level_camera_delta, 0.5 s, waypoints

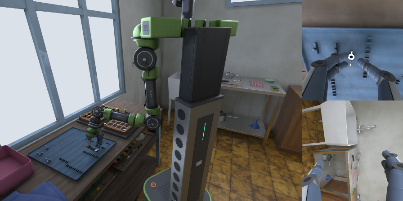R 510 415 1558, 29 28 92, 8 -96 26, 126, tips 0 -75 146, 12 74 147, -12 74 147. L -367 678 795, 0 100 -1, -50 0 -87, 20, tips 0 19 146, 12 -18 146, -12 -18 146. Base. Camera 721, 0 40 92, 100 1 0

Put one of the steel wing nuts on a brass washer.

R500500500i500500500m500500500 L500520499500500500501t500500499i500499500m500500500 B500500500
